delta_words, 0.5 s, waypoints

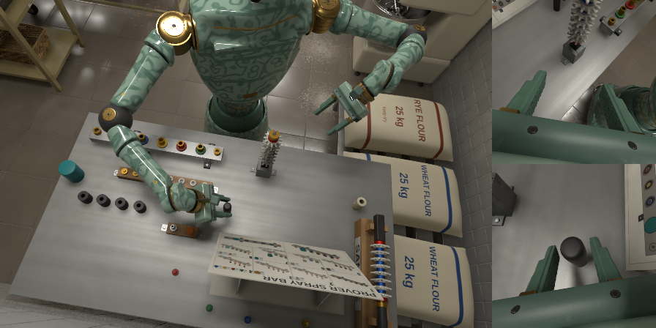R -1 967 280, 70 71 9, 12 1 -99, 41. L 296 795 510, -65 70 -29, -40 1 91, 70. Base. Camera 1029, 6 91 41, 100 -6 0

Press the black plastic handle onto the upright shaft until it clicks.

R down 7 tipaway 0 close 40 L right 0 B500500500
